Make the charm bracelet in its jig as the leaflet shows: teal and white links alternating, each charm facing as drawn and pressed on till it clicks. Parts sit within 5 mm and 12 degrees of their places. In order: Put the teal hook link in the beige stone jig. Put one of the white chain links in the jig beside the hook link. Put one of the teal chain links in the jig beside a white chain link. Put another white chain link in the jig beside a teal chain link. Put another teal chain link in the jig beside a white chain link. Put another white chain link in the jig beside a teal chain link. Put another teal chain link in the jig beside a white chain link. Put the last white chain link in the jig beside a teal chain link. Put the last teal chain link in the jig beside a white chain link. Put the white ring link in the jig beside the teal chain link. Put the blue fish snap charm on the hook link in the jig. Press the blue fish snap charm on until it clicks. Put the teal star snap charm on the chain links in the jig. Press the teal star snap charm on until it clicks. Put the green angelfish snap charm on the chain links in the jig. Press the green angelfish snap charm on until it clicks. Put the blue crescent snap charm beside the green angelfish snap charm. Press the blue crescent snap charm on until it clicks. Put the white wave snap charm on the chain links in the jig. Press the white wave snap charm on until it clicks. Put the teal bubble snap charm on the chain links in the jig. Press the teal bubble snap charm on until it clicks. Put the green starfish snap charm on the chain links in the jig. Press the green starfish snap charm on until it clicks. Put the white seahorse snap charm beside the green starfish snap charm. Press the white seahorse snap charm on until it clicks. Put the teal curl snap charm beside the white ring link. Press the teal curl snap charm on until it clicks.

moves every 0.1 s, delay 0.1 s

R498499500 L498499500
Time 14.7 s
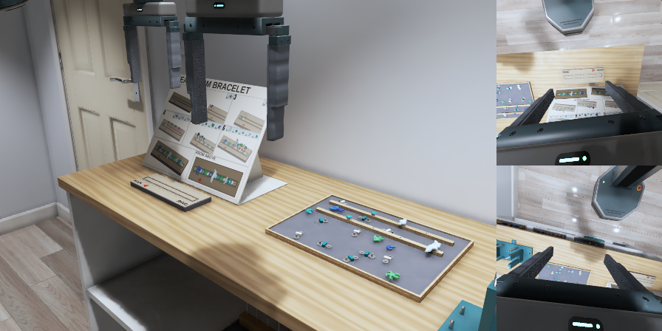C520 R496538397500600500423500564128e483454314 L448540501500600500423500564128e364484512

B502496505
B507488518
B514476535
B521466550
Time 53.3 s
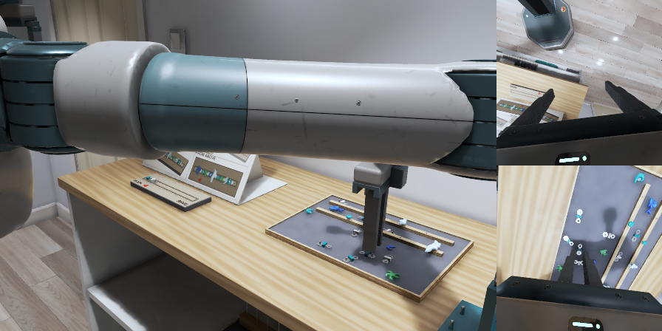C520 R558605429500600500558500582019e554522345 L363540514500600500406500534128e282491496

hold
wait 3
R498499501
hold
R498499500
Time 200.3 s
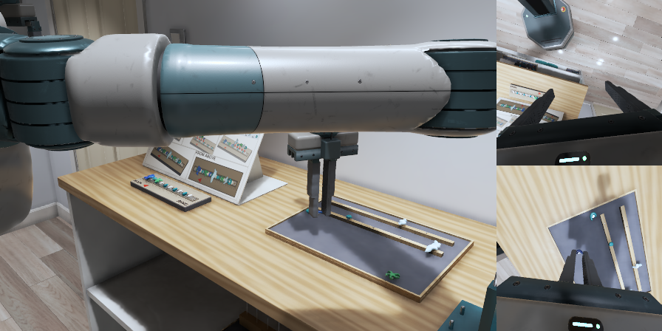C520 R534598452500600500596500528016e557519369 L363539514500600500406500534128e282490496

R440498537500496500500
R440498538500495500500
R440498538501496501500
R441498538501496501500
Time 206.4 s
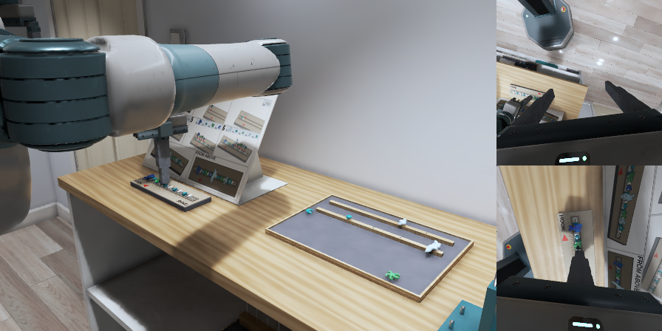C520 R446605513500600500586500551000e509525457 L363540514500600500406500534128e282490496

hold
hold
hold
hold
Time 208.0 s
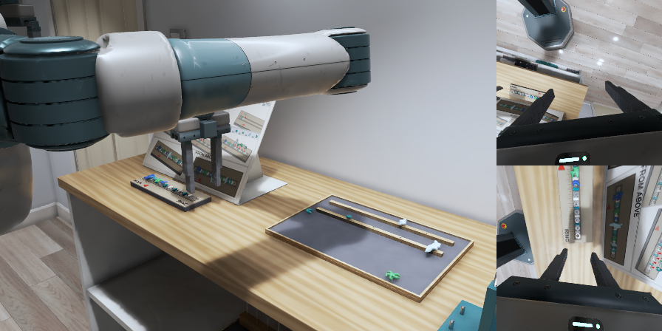C520 R477598484500600500582500558058e539518427 L363539514500600500406500534128e282490496

R561500462
R561499463499497500500
R561500463499497499500
R561500464499497499500
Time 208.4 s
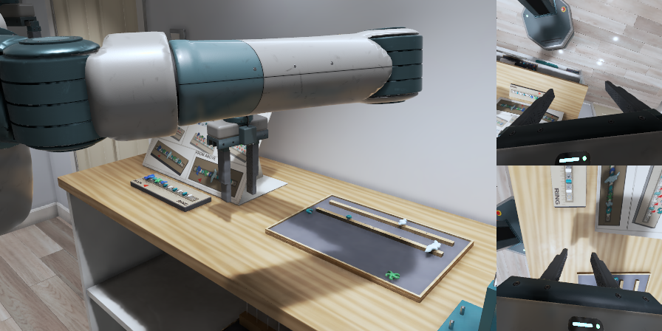C520 R498598471500600501580500560058e550518404 L363539514500600500406500534128e282490496

R562500464500497499500
R562500465e509501442
R562500465500498500500e507500444
R562500466500497500500e505500449
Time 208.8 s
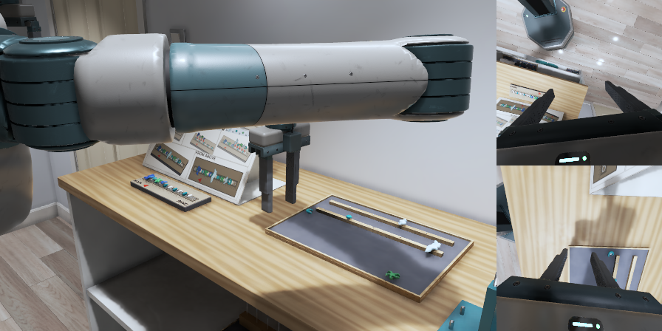C520 R520598459500600500578500563058e556519382 L363539514500600500406500534128e282490496

R562500466e503502452
R563501467500497499500e501502457
R563501468500497499500e500502462
R564501469500497499500e498501468
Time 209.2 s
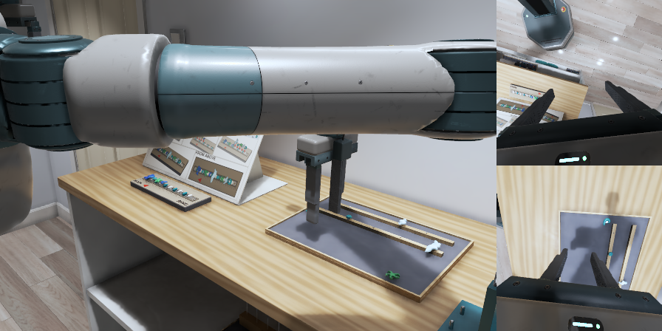C520 R541599447499600500576500565058e557519364 L363540514500600500406500534128e282490496

R564501470500497499500
R564502472
R564503474500497499500
R563505478
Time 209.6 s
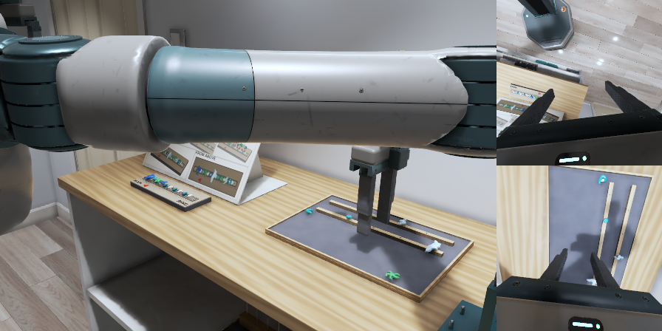C520 R564600437499600500573500568058e556520352 L363539514500600500406500534128e282490496

R555507486500497499500
R544509494
R528509501499498499500
R516508503499498499500
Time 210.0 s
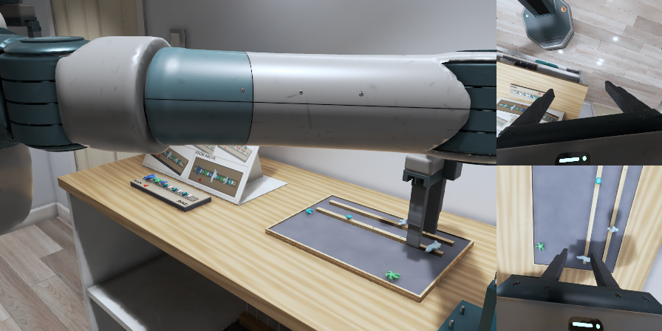C520 R584602431499600501571500570058e556521352 L363539514500600500406500534128e282490496

R506504503
hold
R499499500
hold
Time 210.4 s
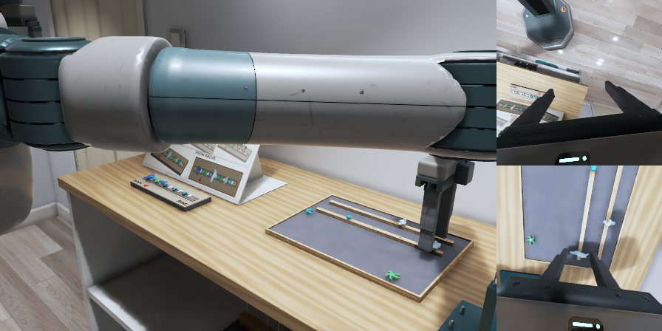C520 R588605432499600500570501572058e556521355 L363539514500600500406500534128e282490496

hold
hold
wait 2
R497498500
hold
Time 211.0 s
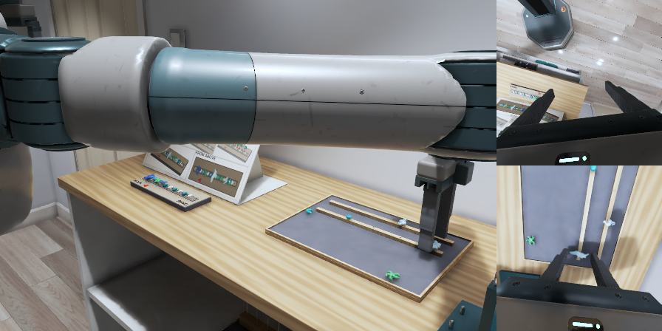C520 R588605432500600500570500572058e556521355 L363539514500600500406500534128e282490496

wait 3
R499499500
R499500500
R499503500
R499504500
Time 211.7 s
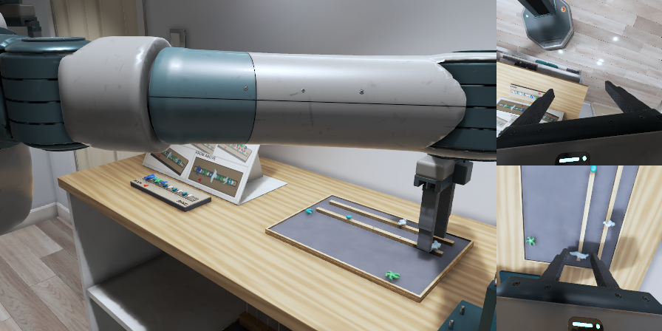C520 R588605432500600500570500572058e556521355 L363539514500600500406500534128e282490496

R499505499
R498504499
hold
hold
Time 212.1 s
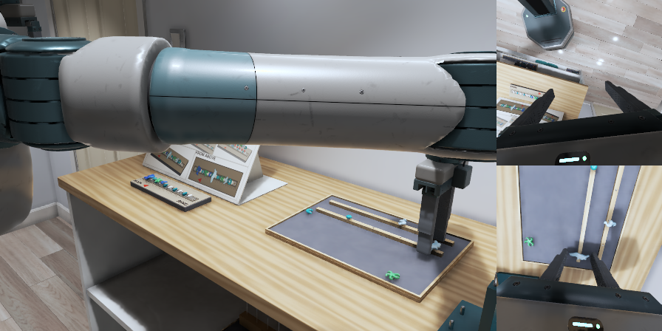C520 R588607432500600500570501572058e556522355 L363539514500600500406500534128e282490496

hold
R499498500501500500460
R499498500501500500460
R499499500500500500460
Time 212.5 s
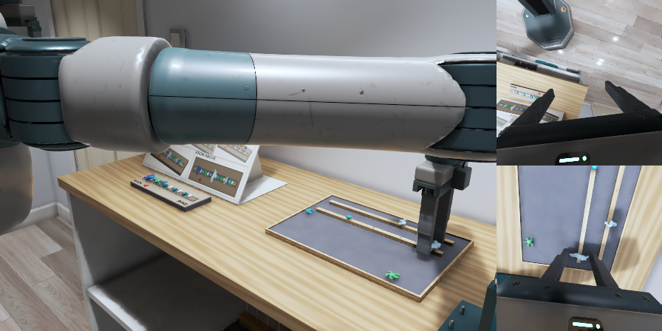C520 R588607432500600500570500572050e556522355 L363539514500600500406500534128e282490496

R499499499500500499490
R499499499500500499490
R499499499500500500490
hold
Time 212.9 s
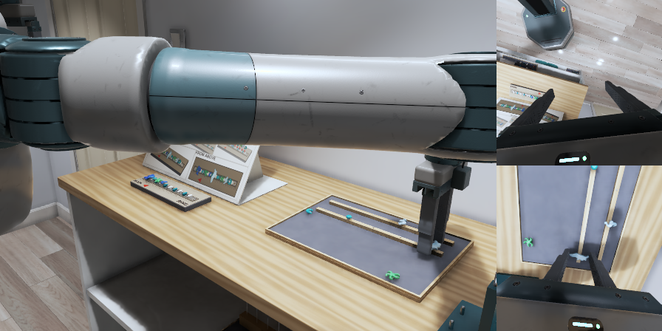C520 R588607432500600500570500572050e556522355 L363539514500600500406500534128e282490496

hold
hold
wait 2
R499490500
R497482499
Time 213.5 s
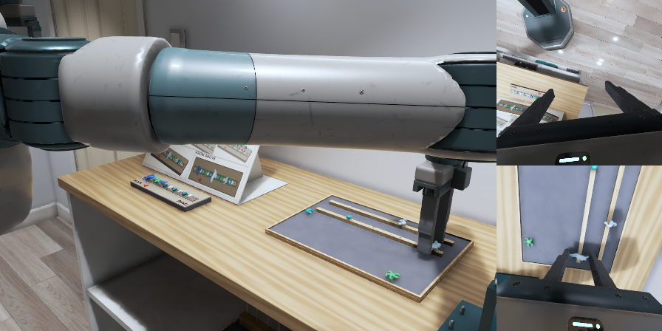C520 R588607432500600500570500572050e556522355 L363539514500600500406500534128e282490496

R486476497
R471477495
R455481501
R443486510500501500500
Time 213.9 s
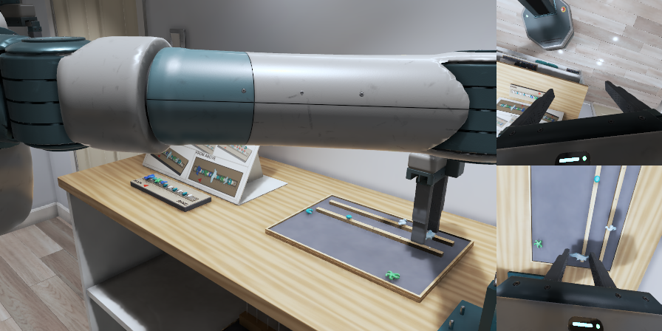C520 R582600432500600500570500572050e556521352 L363539514500600500406500534128e282490496

R437491517
R436494522e502496517 Le502500501
R436496525
R436497527
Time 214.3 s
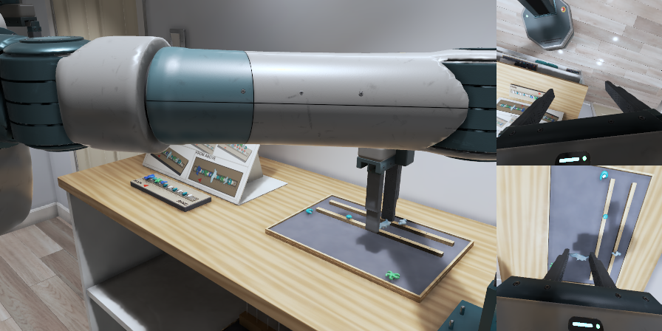C520 R561597438501600500571499571050e556520352 L363539514500600500406500534128e282490496

R437498527
R437498528
R438498529e501496544 Le501502501
R438499529
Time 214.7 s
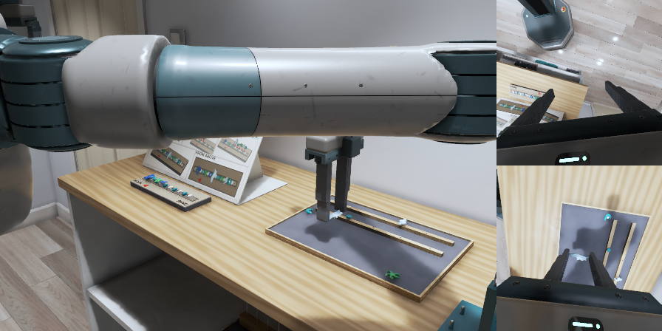C520 R540597448501600500571500571050e557519363 L363539514500600500406500534128e282490496

R439499530
R439499530
R440499531
R440499532e488497560
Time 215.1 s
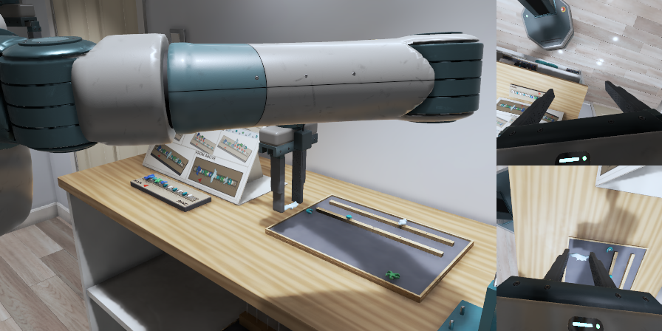C520 R519597459501600500571500571050e556518381 L363539514500600500406500534128e282490496

R440499532501501501500
R440499532
R440500532
R441500533
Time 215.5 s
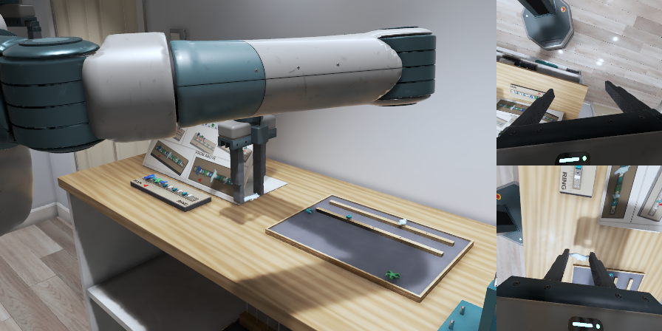C520 R498597470500600500571500570050e551518402 L363539514500600500406500534128e282490496

R441500534500500500500e468500564
R442500534e466500561
R442501535e462500559 Le501503502
R443502535e459502556
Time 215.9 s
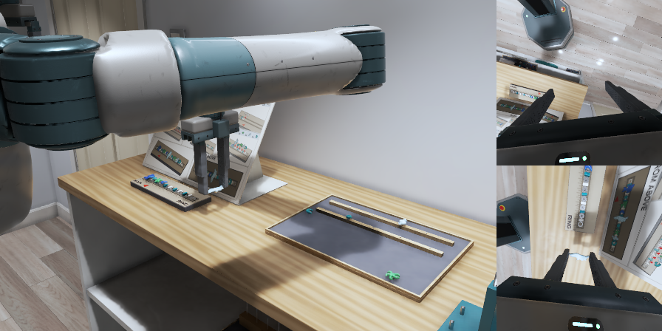C520 R478597483500600499571500570050e541518423 L363539514500600500406500534128e282490496

R444502536
R445501538
R447503539
R451505540501501500500
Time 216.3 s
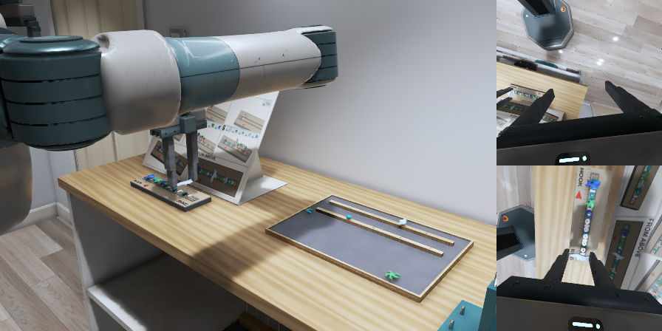C520 R459598496500600499571500570050e527518442 L363539514500600500406500534128e282491496

R463508537
R477510532
R491510523
R500508513
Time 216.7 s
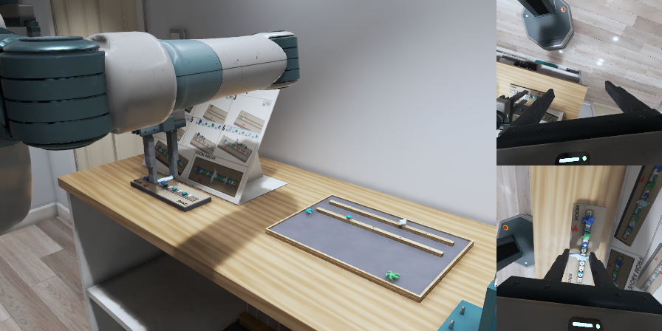C520 R446602510501600499572500569050e511522456 L362540514500600500406500534128e282491496

R503505505
R503502501
hold
hold
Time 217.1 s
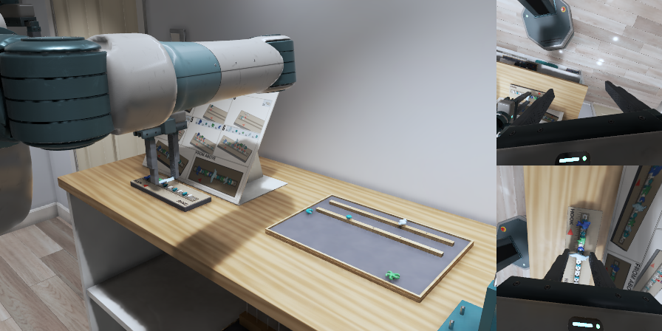C520 R447603512501600500572500570050e510523456 L363539514500600500406500534128e282491496

hold
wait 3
R502499498
R503499498
hold
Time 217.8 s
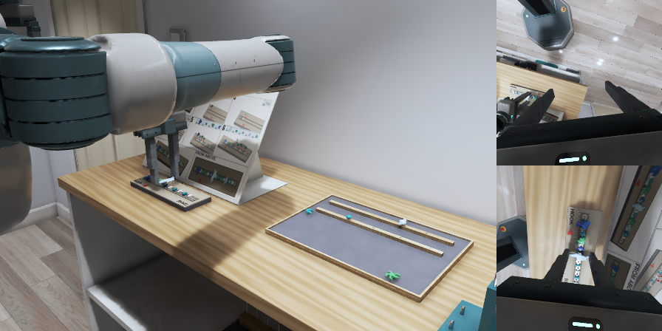C520 R447603512501600500572500570050e510523456 L363540514500600500406500534128e282491496

hold
hold
R500501498
R499502498
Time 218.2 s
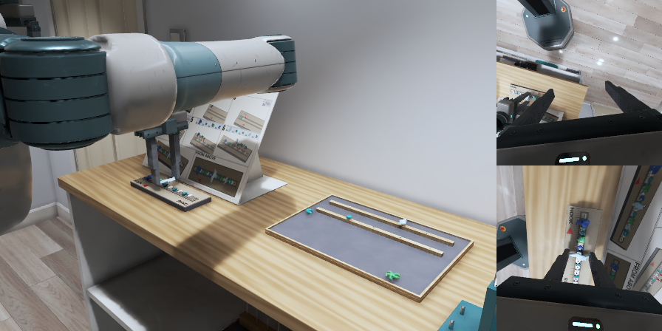C520 R448603511501600500572500570050e511523456 L363540514500600500406500534128e282491496

R500504498
R500505499
R501506499
R500505499
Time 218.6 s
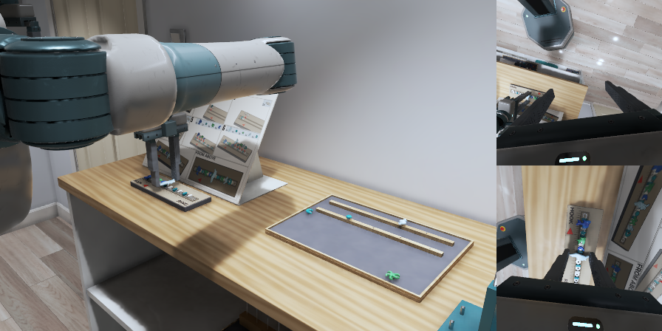C520 R447605511501600500572500570050e511524456 L363540514500600500406500534128e282491496

hold
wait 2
R501499499
hold
hold
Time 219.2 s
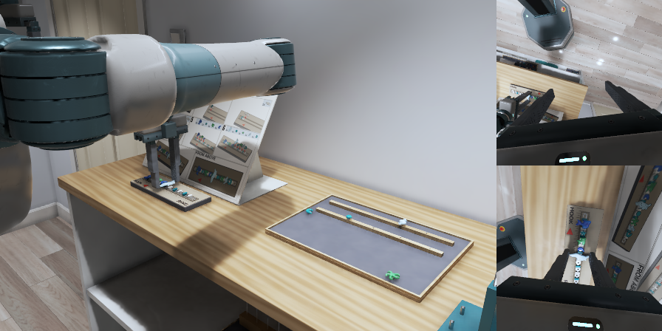C520 R447606511501600500572500570050e510524456 L363540514500600500406500534128e282491496

hold
R500500499500500500510
R500500499500500500508
hold
hold
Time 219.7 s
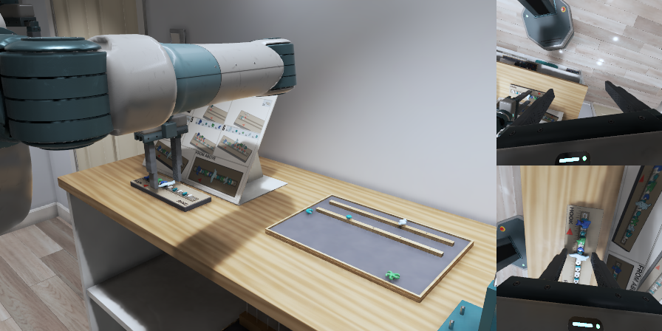C520 R447606511501600500572500570059e510524456 L363540514500600500406500534128e282491496

R501498498
R501494498
R501492499
hold
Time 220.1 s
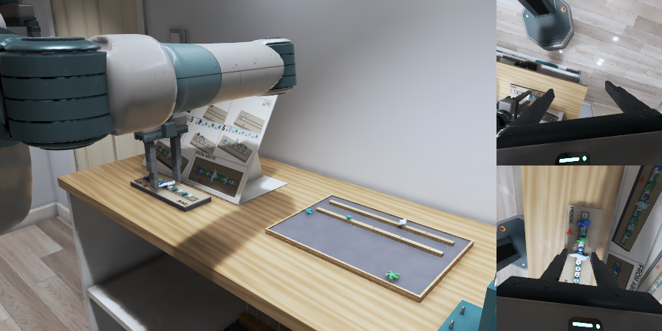C520 R447605511501600500572500570058e511524456 L363540514500600500406500534128e282491496

R500497499
hold
hold
R504499495500500501460
R506500493500500501460
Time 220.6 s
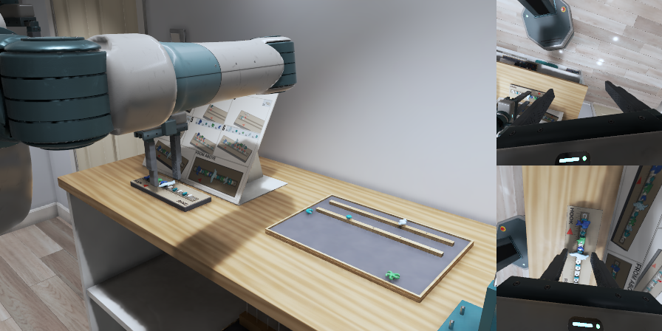C520 R447604511501600500572500570058e510523456 L363540514500600500406500534128e282491496

R506504493500500500460
R503509496501500500482
R501513498
R501516498500500500500
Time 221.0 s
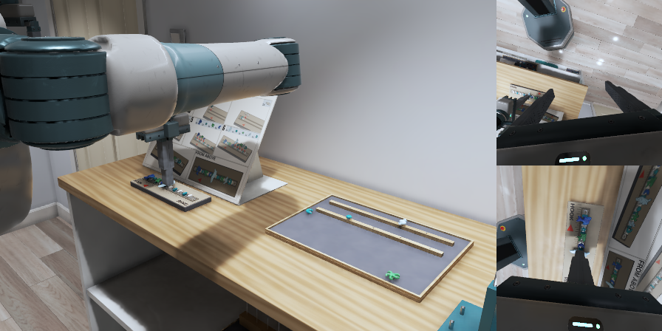C520 R449605510500600500572500570000e512524455 L363539514500600500406500534128e282491496

R501517498
R501514499
R501505499
R501497499
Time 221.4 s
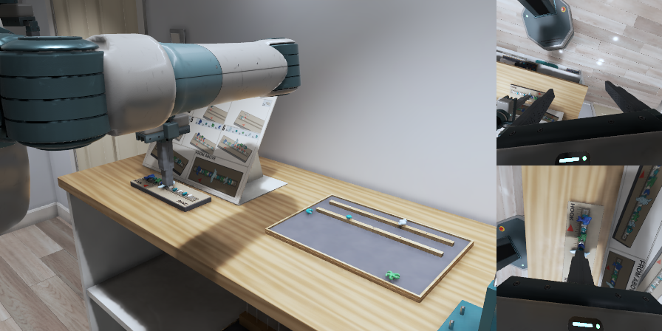C520 R449605510500600501572499570000e512525455 L363539514500600500406500534128e282491497

R501495498
R501495498
hold
hold
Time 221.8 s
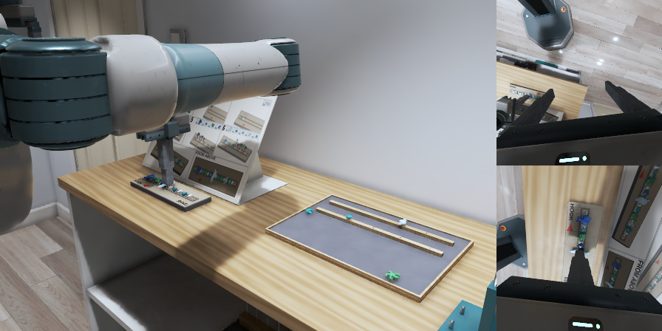C520 R449604510500600500572500570000e512524455 L363540515500600500406500534128e282491496

hold
hold
R496495493500500500519
R493490484
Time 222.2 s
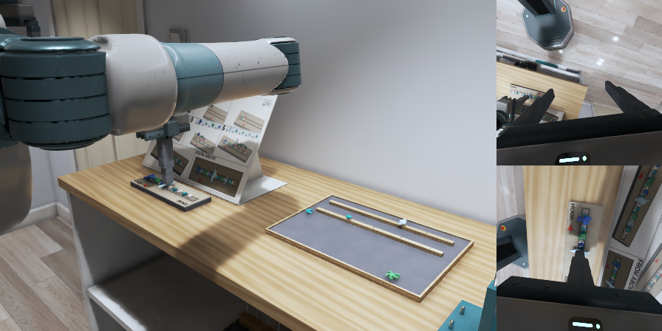C520 R449604510500600500572500570000e513524455 L363539514500600500406500534128e282491496

R497485471
R509485460
R527488454
R542492453
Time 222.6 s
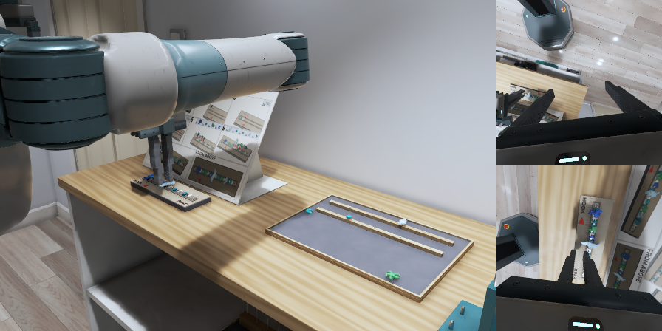C520 R449600500500600500572499570019e516521452 L362540514500600500406500534128e282491496

R553495456e548495453
R558497459e546495449
R561498462e543497445
R562499464499499500500e540498443
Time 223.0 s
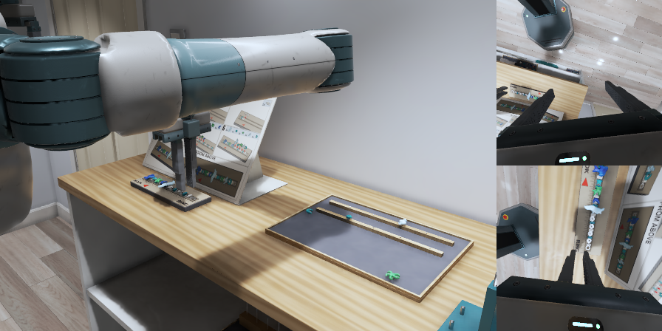C520 R467598485500600501572500570019e532519436 L363539514500600500406500534128e282491496

R563499467
R564500469
R565500471
R565501472
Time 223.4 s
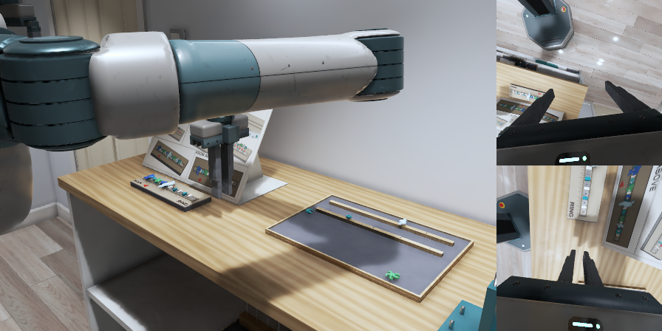C520 R489598474500600500571500570019e546519415 L363539514500600500406500534128e282491496

R565500474e521500444
R566501476e517499447
R567501478e513499450
R568502480e510501455
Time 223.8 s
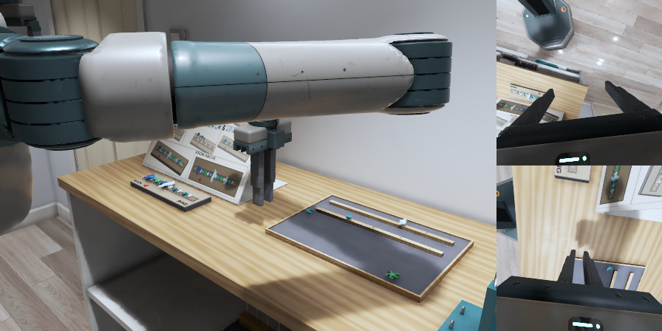C520 R511599465499600500571500570019e554519394 L363539514500600500406500534128e282490496

R568502483500499499500e507501461
R568503486e504502468
R568505492e503501478
R565507498
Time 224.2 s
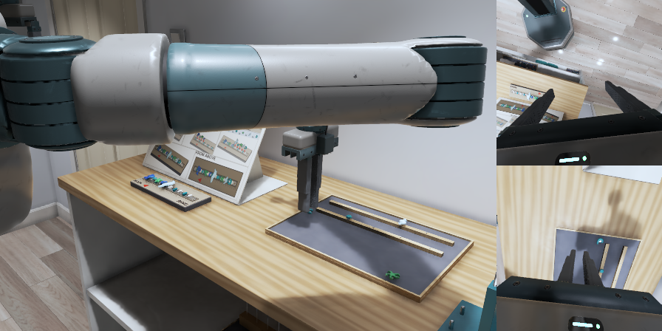C520 R535600459499600500571500571019e556519379 L363539514500600500406500534128e282491496

R555509505
R542510511
R527508512
R515506510
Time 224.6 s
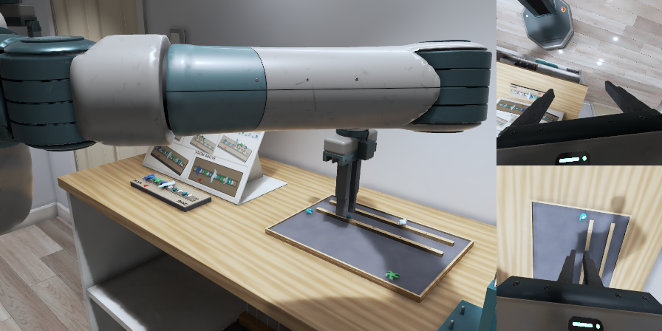C520 R554603461499600500571501571019e556520377 L363539514500600500406500534128e282491496

R506503506
hold
hold
hold
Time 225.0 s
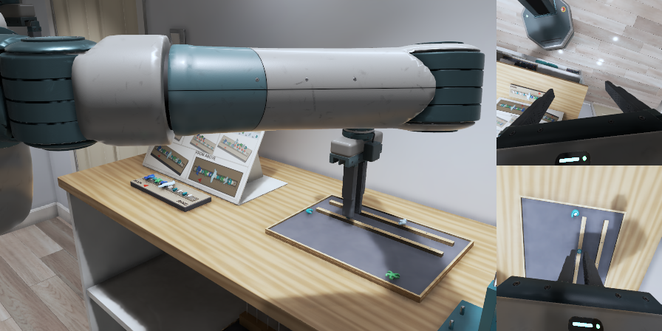C520 R557605463500600500571500571019e556521379 L363539514500600500406500534128e282491496

R499499499
hold
R498499499
hold
hold
R498499500
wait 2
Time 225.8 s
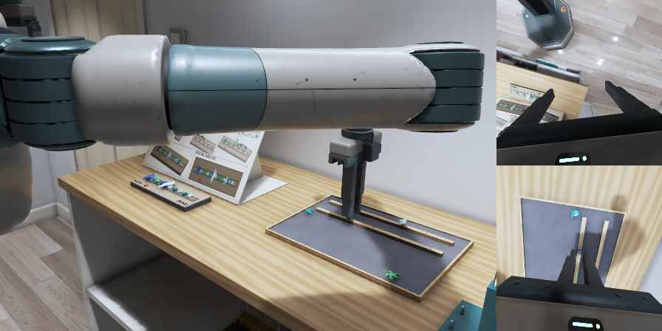C520 R556605463500600500571500571019e556521380 L363539514500600500406500534128e282491496

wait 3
R499500499
R499502499
R500504499
R500505499
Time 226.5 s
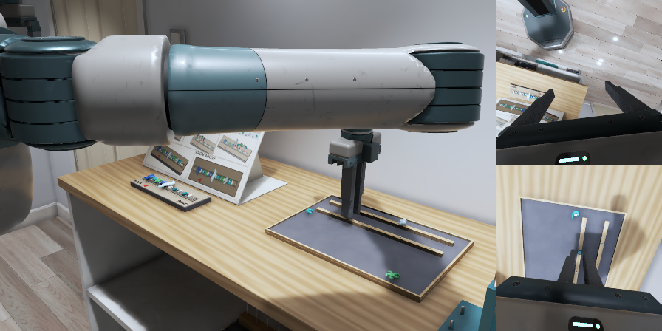C520 R556605463500600500571500571019e556521380 L363539514500600500406500534128e282491496

R499504499
R499502499
hold
hold
